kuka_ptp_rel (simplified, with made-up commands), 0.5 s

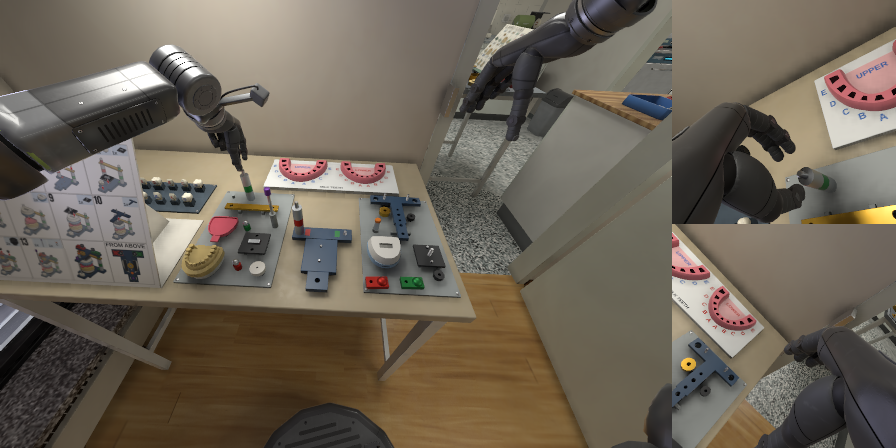R joints 136 64 -86 95 -90 92 -149, 507 -358 1107, 0 0 -100, 100 0 0, 96, tips 15 -12 123, 21 106 124, 4 106 125, -13 107 122, -28 104 102. L joints 115 20 -96 65 76 -69 49, 703 105 949, 0 0 -100, -100 0 0, 32, tips 15 -23 124, 24 -70 126, 6 -70 126, -10 -40 66, -22 -39 59. Torso joints 170. Base. Camera 172 -19 1249, 67 -16 -72, -20 -98 4

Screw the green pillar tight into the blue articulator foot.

R: PTP_REL {A1 -0.13, A2 -0.01, A3 -0.07, A4 0.01, A5 -0.04, A6 -0.11, A7 0.02}
L: PTP_REL {A1 -1.34, A2 0.28, A3 -2.12, A4 1.10, A5 -0.65, A6 2.42, A7 1.73}
